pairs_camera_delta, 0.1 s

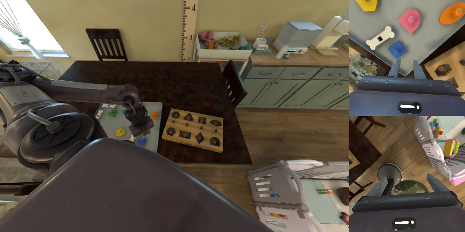R 550 206 304, 0 57 82, 82 47 -32, 110. L -158 106 644, 1 57 82, 82 -47 33, 34. Base. Head 35 55. Camera 669, 0 -57 -82

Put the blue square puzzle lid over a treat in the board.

R: position x=+0 y=+0 z=+0 rotation rx=+0.0 ry=+0.1 rz=+0.0 | L: position x=-28 y=+13 z=+5 rotation rx=+0.0 ry=-0.9 rz=-1.2 | base forward=+0 left=+0 turn_left=+0.0 | head pan=-0.1 tilt=+0.0
